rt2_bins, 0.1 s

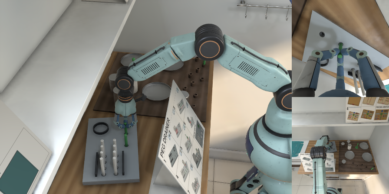R 618 50 78, 5 -1 -100, -22 97 -2, 5, tips 0 -11 144, 8 5 143, -10 5 143. Base. Camera 328 1128 1148, 14 -76 -64, -99 -17 -2

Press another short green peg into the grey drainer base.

0 128 128 129 128 128 128 222 128 124 131 133 131 134 123 131 134 128 128 128
